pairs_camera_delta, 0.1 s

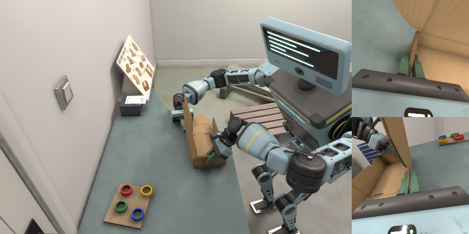R 48 62 1223, 14 71 -69, -99 13 -7, 2. L 133 189 1067, -58 71 40, -17 -58 80, 10. Base. Camera 864, -2 -78 -63

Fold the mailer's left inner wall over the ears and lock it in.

R: position x=+2 y=-1 z=-2 rotation rx=-0.2 ry=-0.5 rz=-0.3 grip=-2 | L: position x=+0 y=+7 z=+3 rotation rx=+2.2 ry=-0.1 rz=+1.1 grip=-5 | base forward=+0 left=+0 turn_left=+0.0
